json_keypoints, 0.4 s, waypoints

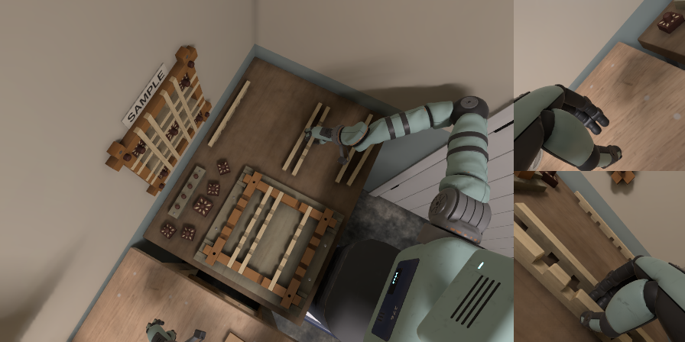R 437 -384 23, 21 0 -98, 98 1 21, 12, tips 13 27 104, 17 52 105, 3 51 105. L 546 358 110, 0 0 -100, -100 0 0, 25, tips 12 -20 104, 18 -58 105, 4 -58 105. Base. Camera 410 89 1091, 13 -25 -96, -88 -48 0
{"right": {"points": [412.5, -384.3, 140.4, 421.7, -384.1, 19.7, 453.0, -383.6, 26.3], "thumb": [12.7, 26.7, 104.3], "index": [17.3, 51.6, 105.5], "middle": [3.2, 51.0, 105.4]}, "left": {"points": [546.1, 358.1, 230.3, 523.3, 358.1, 110.3, 568.3, 358.1, 110.2], "thumb": [12.4, -20.5, 104.4], "index": [18.0, -58.0, 105.0], "middle": [3.5, -58.0, 104.9]}, "base": [0.0, 0.0, 0.000]}

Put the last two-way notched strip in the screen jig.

{"right": {"points": [412.1, -380.6, 160.6, 423.1, -380.2, 40.3, 450.7, -379.8, 46.1], "thumb": [12.7, 29.8, 103.7], "index": [17.0, 51.6, 105.3], "middle": [3.3, 49.4, 105.0]}, "left": {"points": [546.0, 357.9, 230.4, 523.2, 358.0, 110.4, 568.2, 357.9, 110.3], "thumb": [12.2, -20.1, 103.9], "index": [17.4, -57.6, 105.0], "middle": [3.6, -58.2, 105.0]}}
